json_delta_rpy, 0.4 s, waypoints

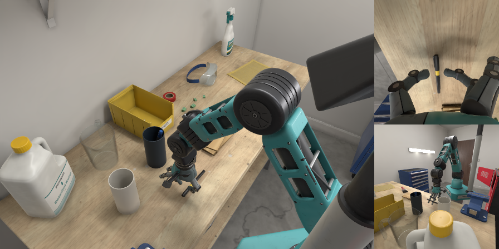R 334 305 44, 0 0 -100, 72 70 0, 23, tips 0 -20 107, 19 86 108, 0 19 109, -19 86 109. Camera -176 380 818, 72 -12 -69, -16 -99 0

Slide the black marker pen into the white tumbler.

{"arm": {"position": {"x": -1.3, "y": 0.5, "z": -48.5}, "rotation": {"roll": -0.1, "pitch": -0.1, "yaw": 0.5}, "thumb": {"thumb_x": 0.0, "thumb_y": 0.1, "thumb_z": 0.1}, "index": {"index_x": 0.0, "index_y": -0.4, "index_z": 0.3}, "middle": {"middle_x": 0.0, "middle_y": -0.2, "middle_z": 1.1}, "ring": {"ring_x": 0.0, "ring_y": -0.2, "ring_z": 0.1}}}
